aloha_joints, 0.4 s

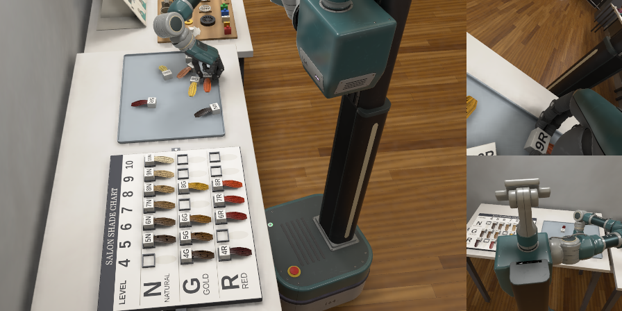R joints 67 79 -84 116 108 -99 -127, 293 -312 26, 0 0 -100, -96 29 0, 23, tips 15 28 124, 23 67 125, 6 66 125, -10 40 61, -21 40 55. Torso joints 678. Base. Camera 669 978 1070, -23 -65 -73, -94 34 0
[1.168, 1.387, -1.463, 2.017, 1.888, -1.734, -2.217, 0.24, 0.015, 0.028, 0.124, 0.023, 0.067, 0.125, 0.006, 0.066, 0.125, -0.010, 0.040, 0.061, -0.021, 0.040, 0.055, 0.678, 0.000, 0.000, 0.000]

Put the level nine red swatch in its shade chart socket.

[1.214, 1.375, -1.421, 2.051, 1.933, -1.812, -2.172, 0.09, 0.016, 0.042, 0.120, 0.022, 0.061, 0.124, 0.006, 0.059, 0.123, -0.010, 0.041, 0.057, -0.021, 0.040, 0.053, 0.678, 0.000, 0.000, 0.000]
